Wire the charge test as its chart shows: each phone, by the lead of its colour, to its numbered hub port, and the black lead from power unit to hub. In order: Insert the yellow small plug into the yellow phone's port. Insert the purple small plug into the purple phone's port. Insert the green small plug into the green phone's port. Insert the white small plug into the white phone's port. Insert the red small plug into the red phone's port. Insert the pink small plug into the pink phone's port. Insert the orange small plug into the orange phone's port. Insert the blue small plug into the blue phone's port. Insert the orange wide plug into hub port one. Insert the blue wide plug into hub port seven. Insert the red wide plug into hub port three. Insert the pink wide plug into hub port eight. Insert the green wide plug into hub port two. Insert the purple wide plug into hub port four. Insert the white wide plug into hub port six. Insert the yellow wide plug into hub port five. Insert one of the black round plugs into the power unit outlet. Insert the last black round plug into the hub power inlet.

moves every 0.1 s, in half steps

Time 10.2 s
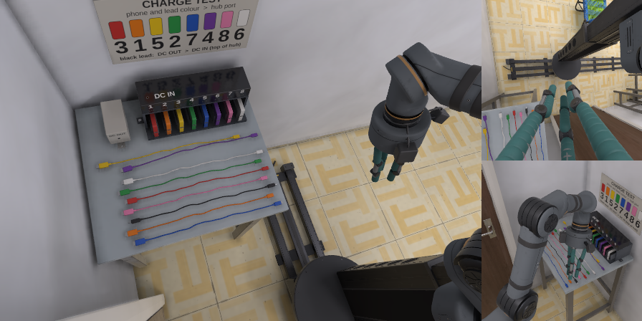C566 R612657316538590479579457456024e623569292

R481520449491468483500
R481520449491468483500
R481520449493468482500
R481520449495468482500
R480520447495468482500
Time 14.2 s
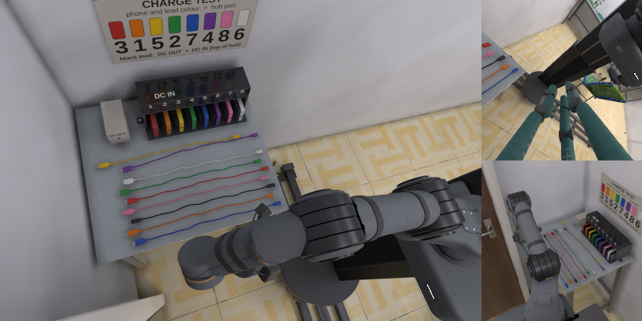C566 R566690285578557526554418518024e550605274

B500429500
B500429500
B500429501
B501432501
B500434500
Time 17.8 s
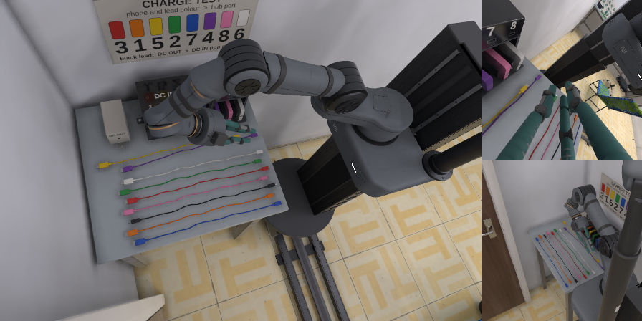C566 R540710363578557526554418518024e522625354

R494570555500498500500
R501580550
R509582540
R512568523
R511548509
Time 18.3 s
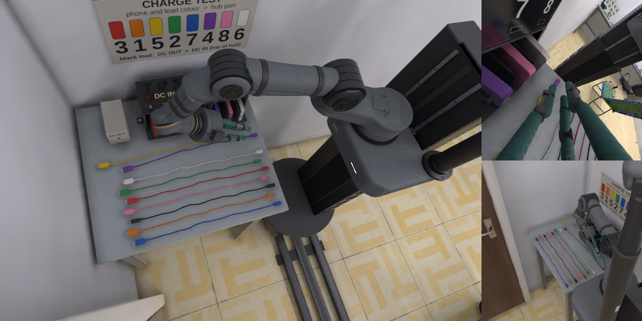C566 R541730375579556527553417518024e517640361

R506526502
hold
hold
hold
hold
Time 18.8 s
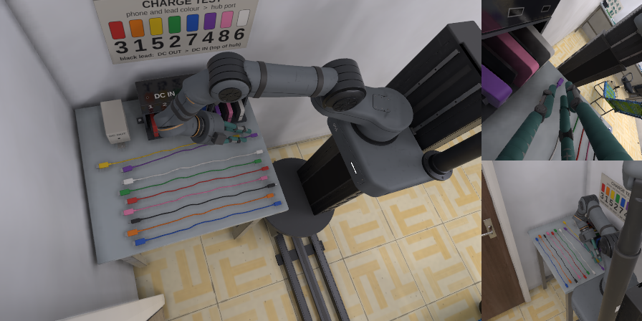C566 R542733375578557527554418518024e517642361

hold
R504502502
R508504503
R510504505
R510502505
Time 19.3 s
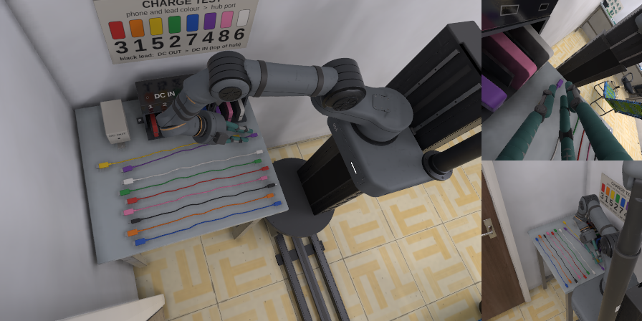C566 R543734375578557527554418518024e517642362

R508504505
R508504503
R510504503
R510504503500498502500
R510504503
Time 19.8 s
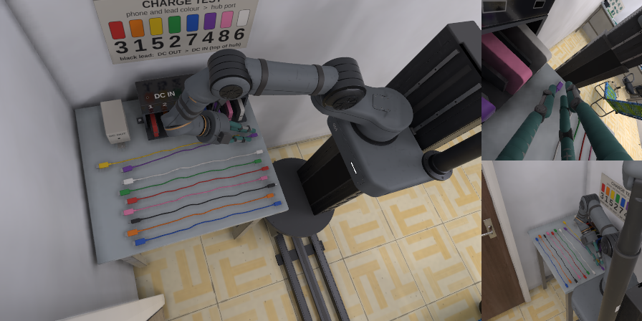C566 R546735377577558527554418519024e518641362

R508504503
R508504505
R510504505
R508504503
R506506502
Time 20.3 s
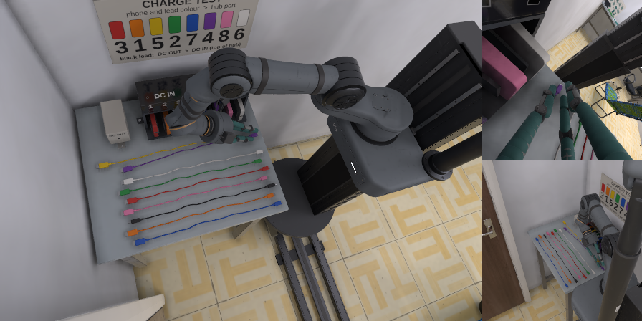C566 R549736378577558527554418519024e518640363

R506508502
R506510502
R506508502
R506508502
R500500500
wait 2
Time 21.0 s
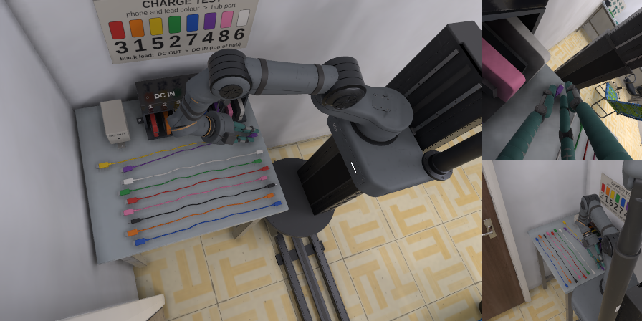C566 R550737378577558527554418519024e518641363

hold
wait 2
R504498502500500498500
R506498502
R504502502
R502506500498500500476
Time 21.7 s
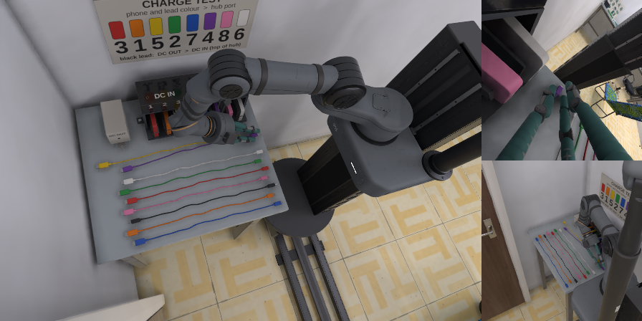C566 R550737378578557527554418519024e518642363

R500506500
hold
R502504498500500500500
hold
hold
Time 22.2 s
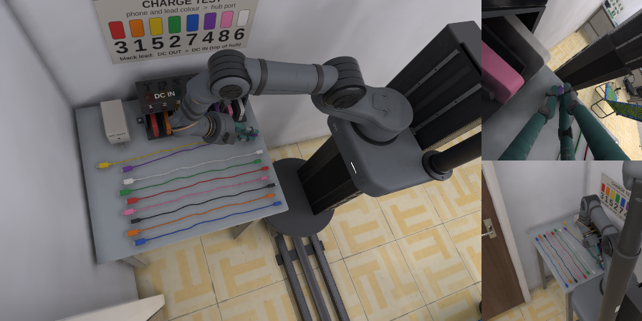C566 R550738379577557527554418519015e517642363

hold
hold
hold
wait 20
R503502490500506500500
R505502478500510500500
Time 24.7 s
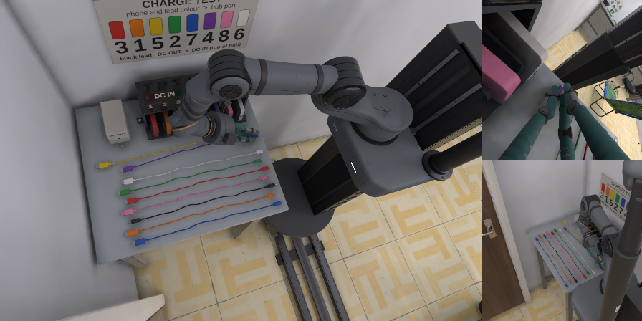C566 R551738377578557525554418518015e517642363

R506502474500512500500
R506502474500514500500
R506502474500514500500
R506502476498514500500
R505502486
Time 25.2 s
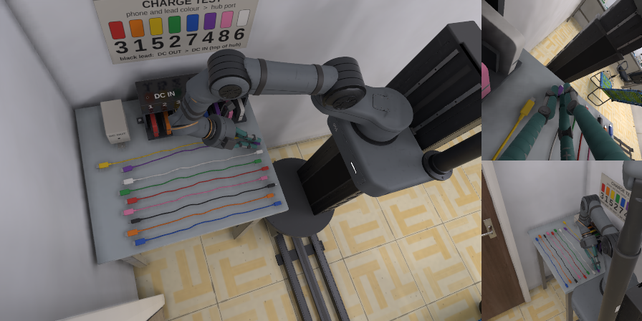C566 R553738371580557517556418512015e517642363

R502502494500502500510
R500500498
R500496498
hold
hold
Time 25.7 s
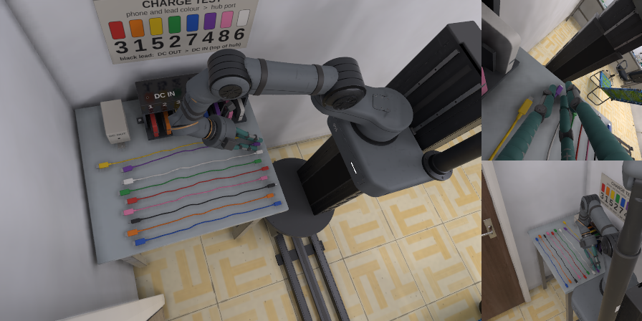C566 R553737370581557516556418511025e517642363

hold
R498478502
R494456500
R478438497500496500500
R457430493500492500500
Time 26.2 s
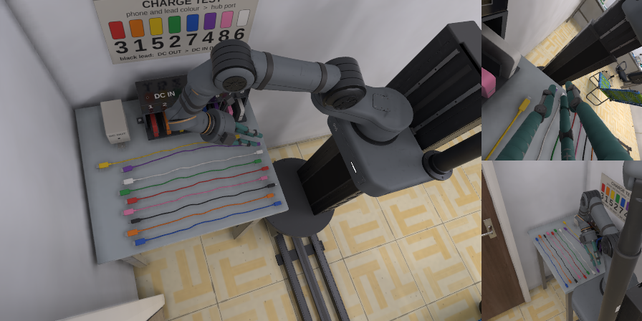C566 R549727370580558517556418512025e518634363

R435438490500490500500
R421456493500490498500
R414482502500492498500
R414508508502490498500
R435540512502490498500
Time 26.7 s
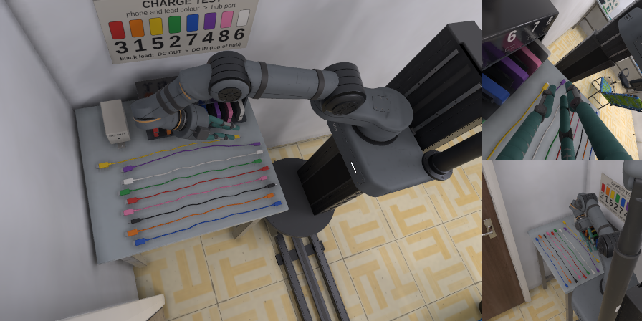C566 R528721370578558524555418517025e517640359

R461566511502490500500
R489566511500494500500
R505550508
R506526504
R500510500
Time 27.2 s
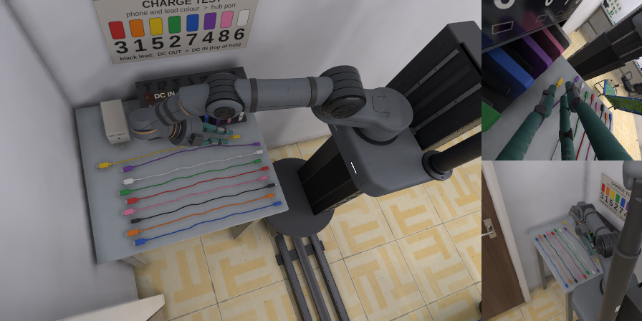C566 R526733372578557526554418519025e516657359

hold
hold
R508502505
R521506511
R533512514
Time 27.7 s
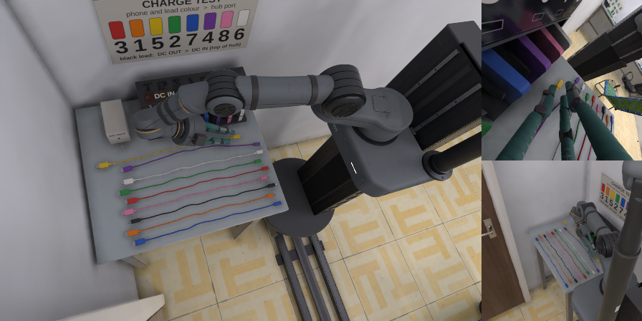C566 R528734372578557526554418519025e516654359

R539516517
R527514512
R512510505
R502510500
R500508500502500500475
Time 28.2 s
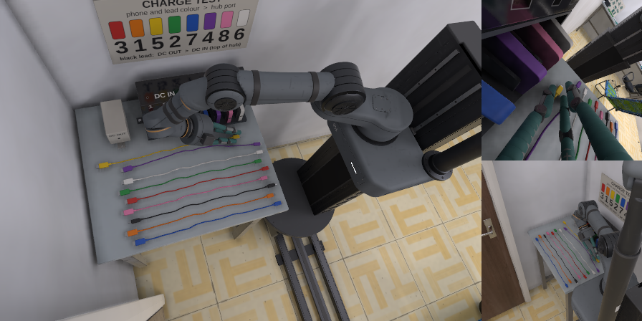C566 R534737375578557527554418519025e516651361

R500506500
R500506500
R500506500
hold
hold
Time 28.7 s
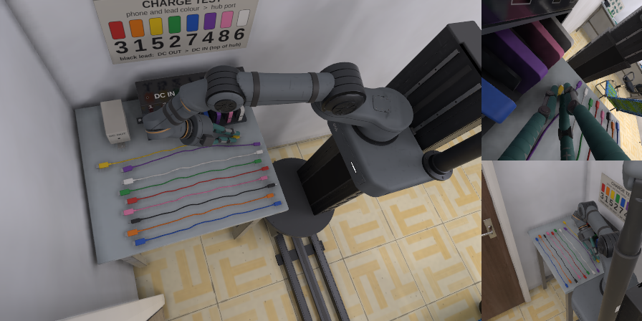C566 R534738375578557527554418518015e516653361

hold
hold
hold
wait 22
R502484498500496500500
R502466494500488500500
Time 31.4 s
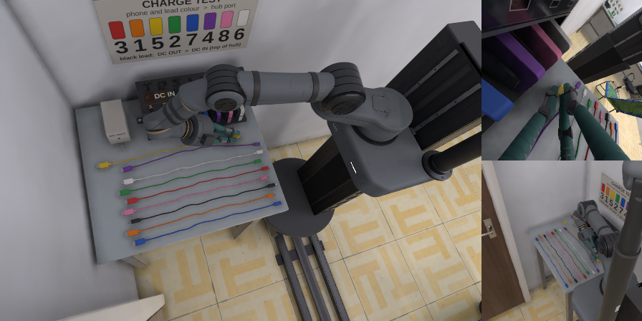C566 R534736375577557529554418519015e516651360

R499456490500478500500
R499454488500468500500
R493454484500464500500
R485458483500464498500
R475468482500464498500
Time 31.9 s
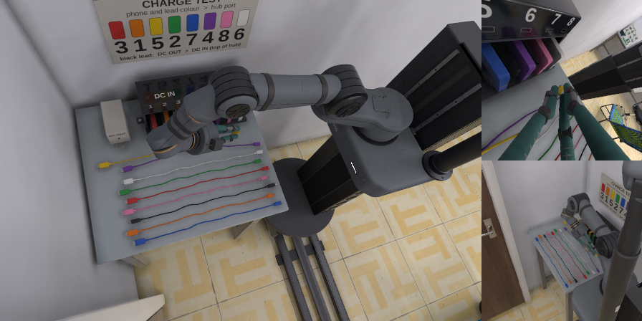C566 R532724371565558550546419535015e519636348

R466476478502462498500
R462486476502462500500
R460492477500464500500
R460496479500464500500
R460498479500464500500
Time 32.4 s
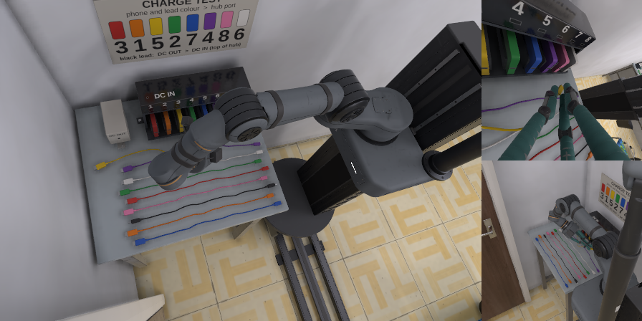C566 R521721365544557569531418549015e523635333

R458500477500462500500
R458500479500462500500e520502465
R461500481500462500500
R461500483500464502500
R460500479500464502500
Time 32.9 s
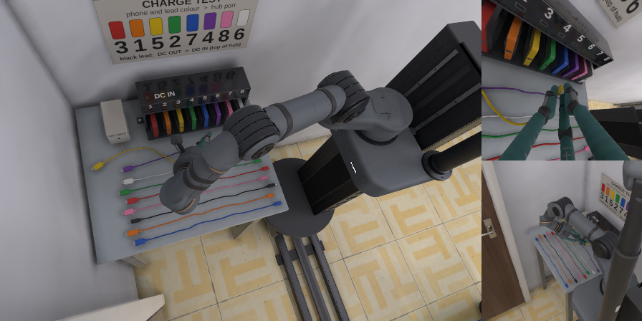C566 R511721360520557579514418556015e529634323

R460500479500464500500
R459500483500462500500
R459502489500462500500
R460506495498464500500
R460508503498464500500
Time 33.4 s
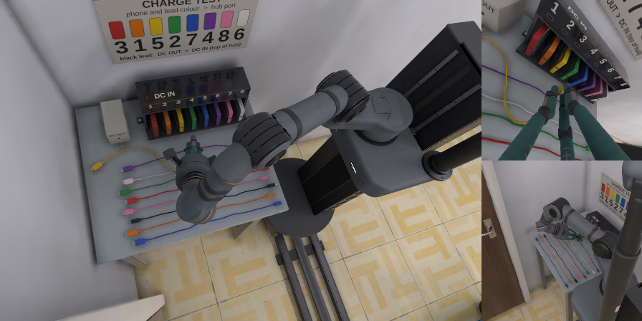C566 R500721355492557582494418557015e533632318

R465514516500464500500
R474520528500466500500
R482520533500476500500
R488518531498490500500
R493512520
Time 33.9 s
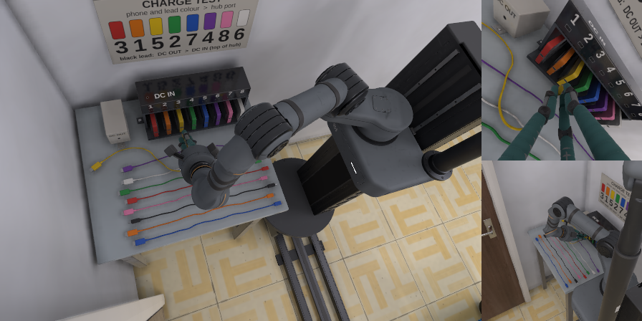C566 R493726363472558577481418554015e534631323

hold
hold
hold
hold
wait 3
R500500500500498500500
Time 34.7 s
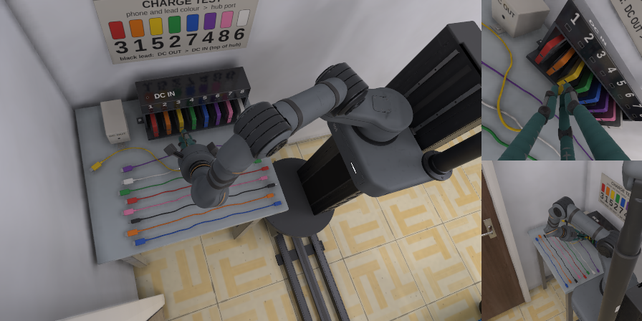C566 R493726363472558577481418554015e534631324

hold
hold
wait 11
R500500502
R498498506
R497498508500502502500
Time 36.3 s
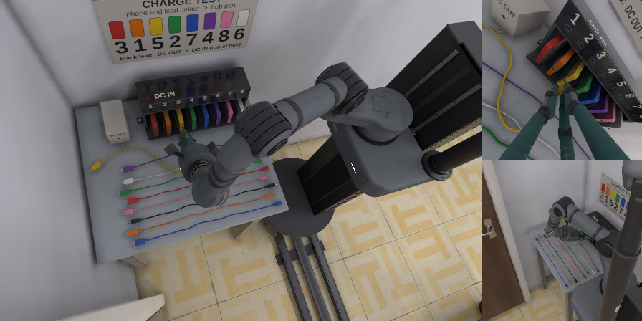C566 R493726363472558577480418554015e534631324

R497498508
R497500508
R497500508
R497500510
R495500510
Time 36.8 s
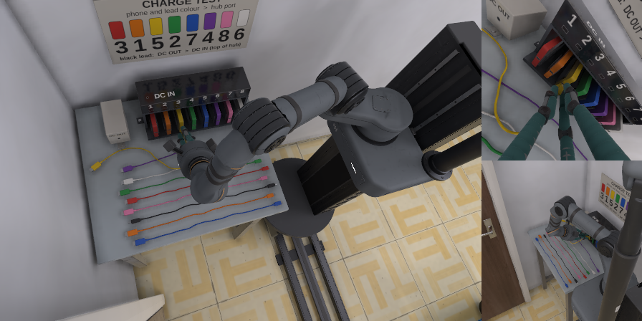C566 R492726366472557577481418554015e533631326

R495500510
R495500512
R495500514e501502516
R495500518
R495500520
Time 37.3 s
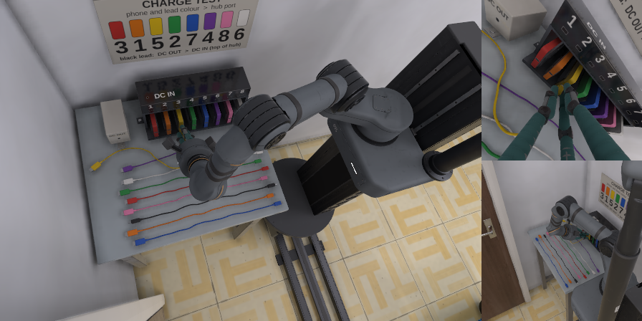C566 R491726367472558576481419555015e533630328

R493500522
R493500522
R500500502500500500500
R500502502502500500500
R500502502
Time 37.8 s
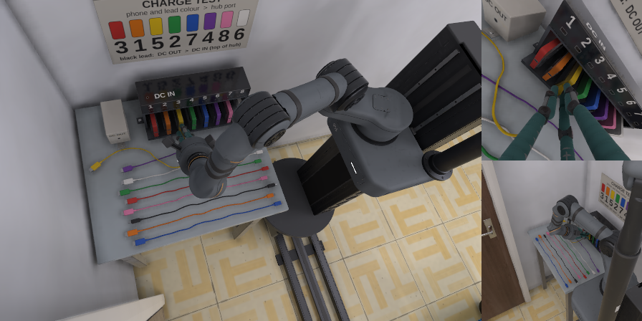C566 R491726368472558576481419555015e533630328

hold
hold
hold
hold
hold
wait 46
